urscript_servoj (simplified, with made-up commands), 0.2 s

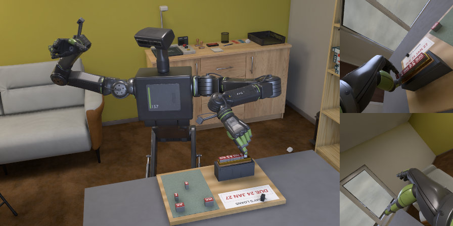R joints 16 102 45 125 67 -62 131, 381 -316 526, 83 55 -2, 54 -81 22, 96, tips 15 -12 123, 21 106 124, 4 106 125, -13 107 122, -28 104 102. L joints 107 63 -101 124 43 -95 71, 488 344 117, 15 41 -90, -92 -28 -28, 5, tips 15 -34 124, 16 -62 125, 6 -45 63, -10 -42 56, -22 -41 51. Torso joints 291. Base. Camera 1630 185 820, -90 -9 -42, -7 100 -6
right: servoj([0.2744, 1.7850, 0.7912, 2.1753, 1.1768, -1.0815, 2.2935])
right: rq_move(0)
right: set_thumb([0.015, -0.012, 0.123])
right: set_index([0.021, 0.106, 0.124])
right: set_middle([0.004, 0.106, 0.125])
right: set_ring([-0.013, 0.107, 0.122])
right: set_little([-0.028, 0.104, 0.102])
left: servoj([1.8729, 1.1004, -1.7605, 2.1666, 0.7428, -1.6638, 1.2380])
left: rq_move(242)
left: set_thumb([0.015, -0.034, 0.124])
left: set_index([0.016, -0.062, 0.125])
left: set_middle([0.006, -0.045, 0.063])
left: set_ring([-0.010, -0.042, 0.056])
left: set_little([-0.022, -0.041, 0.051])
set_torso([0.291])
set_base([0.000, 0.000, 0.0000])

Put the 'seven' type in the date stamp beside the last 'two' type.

right: servoj([0.2752, 1.7828, 0.7910, 2.1776, 1.1758, -1.0827, 2.2935])
left: servoj([1.8894, 1.0675, -1.7398, 2.0643, 0.8986, -1.6523, 1.1446])
left: rq_move(255)
left: set_thumb([0.016, -0.044, 0.121])
left: set_index([0.017, -0.051, 0.122])
left: set_little([-0.021, -0.041, 0.051])
set_base([0.000, 0.000, 0.0001])
